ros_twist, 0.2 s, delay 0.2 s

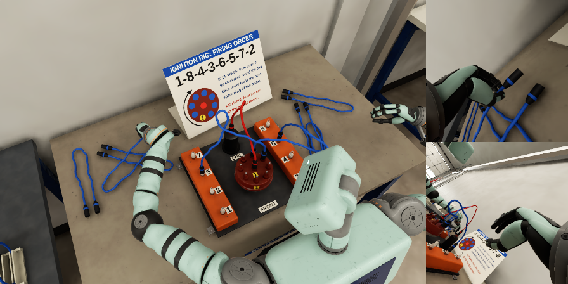R 361 -402 236, 51 71 -48, 24 42 87, 22, tips 12 22 104, 20 57 105, 5 57 105. L 762 289 67, 26 14 -96, -92 -28 -29, 2, tips 13 -34 102, 19 -48 105, 5 -48 104. Base. Camera 5 333 1052, 52 -23 -83, -44 -90 -3

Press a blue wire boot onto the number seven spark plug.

right_twist: {linear: {x: 0.000, y: 0.000, z: 0.000}, angular: {x: 0.00, y: 0.00, z: 0.00}}
right_gripper: {position: 0.022}
right_thumb: {thumb_x: 0.000, thumb_y: 0.000, thumb_z: 0.000}
right_index: {index_x: 0.000, index_y: 0.000, index_z: 0.000}
right_middle: {middle_x: 0.000, middle_y: 0.000, middle_z: 0.000}
left_twist: {linear: {x: -0.008, y: -0.056, z: 0.069}, angular: {x: 0.27, y: -0.38, z: -0.54}}
left_gripper: {position: 0.000}
left_thumb: {thumb_x: 0.000, thumb_y: 0.000, thumb_z: 0.000}
left_index: {index_x: 0.000, index_y: 0.000, index_z: 0.000}
left_middle: {middle_x: 0.000, middle_y: 0.000, middle_z: 0.000}
cmd_vel: {linear: {x: 0.000, y: 0.000}, angular: {z: 0.00}}
